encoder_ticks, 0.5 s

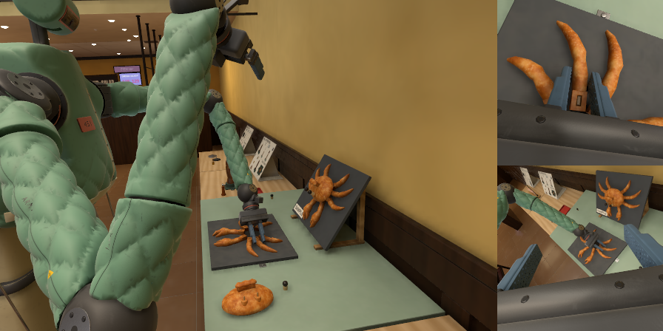R joints 41 43 1 133 -83 86 20, 586 -231 1520, 36 82 -45, 79 -52 -32, 110. L joints 89 40 -139 105 3 6 -117, 655 121 893, 10 -70 -71, -99 -14 1, 25. Torso joints 911. Camera 527 -973 1469, 9 97 -24, 99 -11 -6
2515,2534,2058,3564,1104,3030,2277,110,3058,2502,462,3241,2081,2118,713,25,911

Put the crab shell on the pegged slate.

2516,2535,2058,3566,1104,3030,2279,110,3121,2586,441,3323,2092,2049,758,25,910
